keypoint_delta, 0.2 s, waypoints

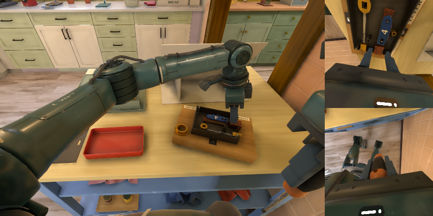R 189 197 92, 0 100 -1, 100 0 10, 33. L 237 364 371, 25 96 -7, 31 -1 95, 37. Base. Head 19 42. Camera 465, 0 67 74, 100 0 0

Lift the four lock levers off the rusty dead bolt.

R500500500533499503467499497 L500511501 B500500500 E499500
